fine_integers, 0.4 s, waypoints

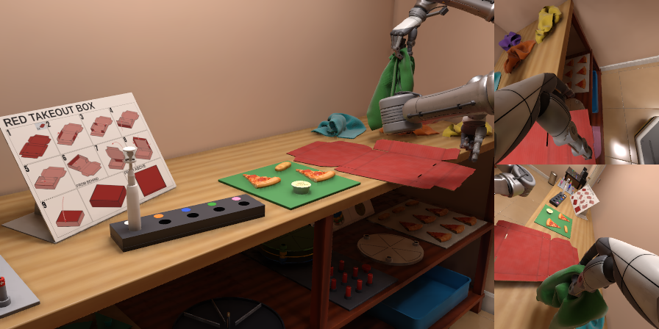R 736 -281 1211, 0 -1 -100, 30 95 -1, 0, tips 19 47 121, 18 62 127, 7 48 68, -11 46 60. L 406 -208 918, -13 21 -97, -51 83 24, 73, tips 9 10 133, 16 -111 135, 7 -47 80, -11 -43 72. Base. Camera -224 1346 1360, 71 -64 -30, -67 -74 0
73586,-28096,121075,-4802,-31022,216,0,1915,4706,12143,1841,6212,12717,686,4820,6784,-1064,4607,6016,40614,-20822,91780,8310,-29402,-3661,7252,879,990,13284,1647,-11060,13481,650,-4703,8034,-1112,-4333,7156,0,0,0

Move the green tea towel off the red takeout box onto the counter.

73581,-28089,121092,-4811,-31024,221,0,2215,7307,10744,2674,2789,10191,680,4737,6844,-1061,4584,6068,44736,-21934,95708,8548,-29485,-3093,7262,903,1067,13295,1648,-11222,13424,679,-4708,8075,-1112,-4398,7124,6,-1,3
